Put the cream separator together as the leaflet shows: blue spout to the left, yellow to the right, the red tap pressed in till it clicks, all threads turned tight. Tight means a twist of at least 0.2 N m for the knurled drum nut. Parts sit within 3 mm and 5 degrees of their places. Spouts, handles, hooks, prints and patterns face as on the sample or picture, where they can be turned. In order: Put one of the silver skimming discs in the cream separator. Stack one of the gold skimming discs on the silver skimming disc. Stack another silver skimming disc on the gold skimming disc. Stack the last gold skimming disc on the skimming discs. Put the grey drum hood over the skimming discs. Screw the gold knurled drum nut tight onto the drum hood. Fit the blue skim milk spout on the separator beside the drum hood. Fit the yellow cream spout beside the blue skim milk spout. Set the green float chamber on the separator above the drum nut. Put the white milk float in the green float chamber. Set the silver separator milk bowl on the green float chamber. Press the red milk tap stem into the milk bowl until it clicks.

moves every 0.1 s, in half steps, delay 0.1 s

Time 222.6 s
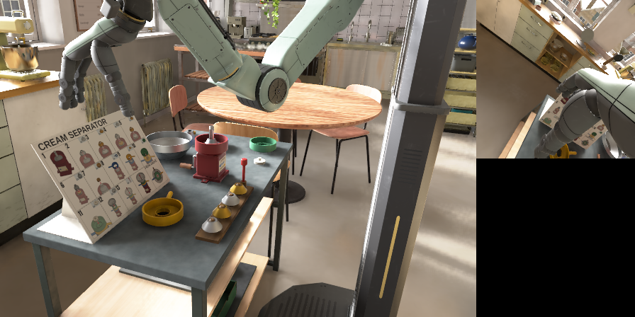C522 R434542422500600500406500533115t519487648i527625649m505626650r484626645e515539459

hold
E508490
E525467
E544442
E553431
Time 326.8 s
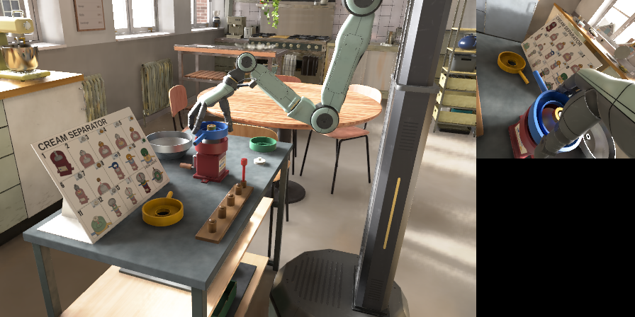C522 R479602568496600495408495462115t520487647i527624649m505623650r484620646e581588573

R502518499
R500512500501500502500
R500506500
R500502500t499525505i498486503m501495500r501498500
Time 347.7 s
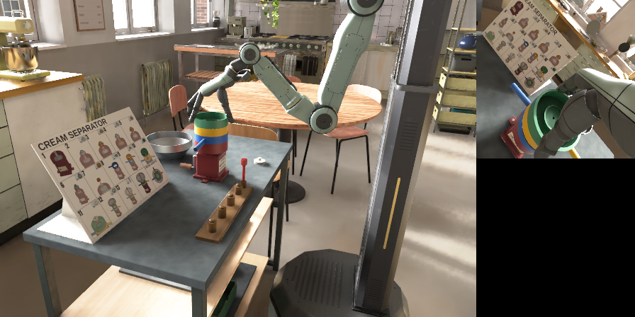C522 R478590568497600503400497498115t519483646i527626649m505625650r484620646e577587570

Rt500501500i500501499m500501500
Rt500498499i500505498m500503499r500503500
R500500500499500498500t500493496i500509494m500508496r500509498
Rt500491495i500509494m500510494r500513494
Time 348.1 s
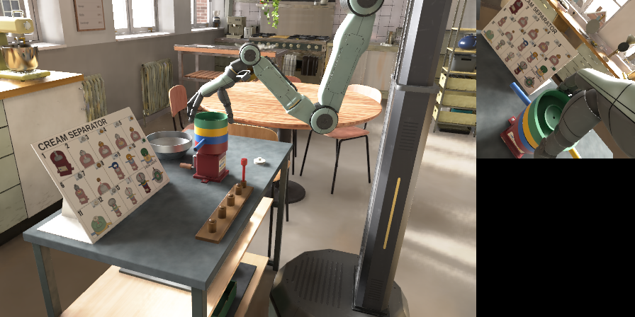C522 R478591568497600504400497498115t519484646i527630647m505627649r484623646e577587570

Ri500504497m500507496r500511494
Rt500498498
R500496500
R500472500t500501500
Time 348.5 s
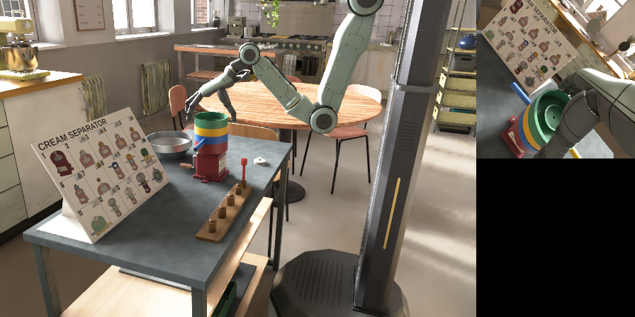C522 R478590568498600503400498499115t519476641i527636643m505636644r484636639e577587570

R501446502
R503436508500498500500
R507440519500496500500
R517460545499494498500
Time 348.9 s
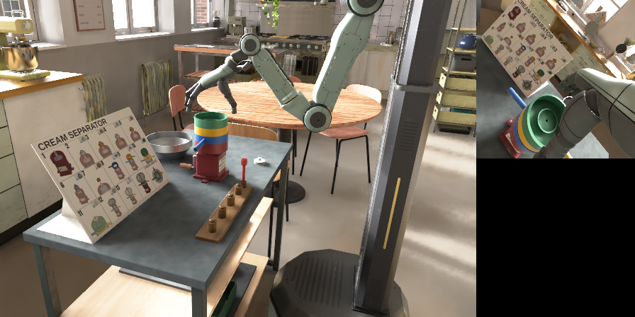C522 R479579569497600503400497498115t519477641i527635643m505636644r484636639e568585571

R527486573499492498500t500501501i500498501m500498501r500499501
R535510589499490498500t500504503i500494503m500495503r500496503
R543524593499490498500t500508505i500491505m500491505r500493505
R554532589499490498500t500510505i500490505m500490504r500490505
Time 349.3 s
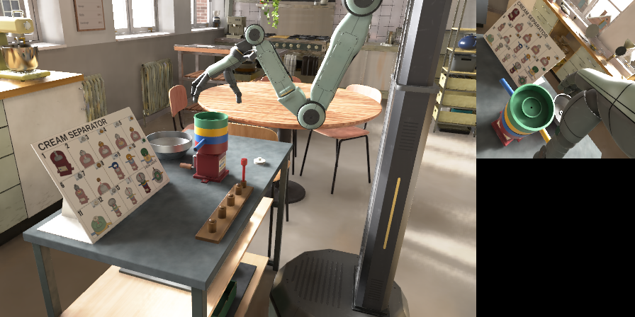C522 R485577585498600502400498491115t519479644i527631645m505632646r484634641e572586578

R563534579499490498500t500511504i500490503m500489502r500489503
R579534563501490497500t500511503i500490502m500489501r500489501
R588536548501490497500t500509502i500492501m500490501r500490500
R590540531499490498500t500505500i500492500m500490500r500490500
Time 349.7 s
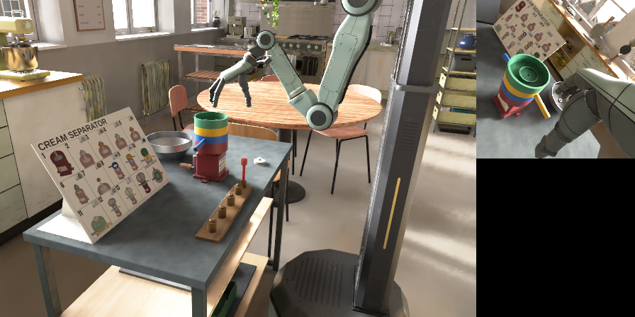C522 R500585601498600502401499483105t519493649i527618650m505618650r484619645e585588578

R588546519499490498500t500503500i500491500m500490500r500490500
R575564513501490497500t500504499i500490500m500490500r500490500
R561582509501490497500t500507500i500490500m500490500r500490500
R545596507500490496500t500510500i500489500m500490500r500489500
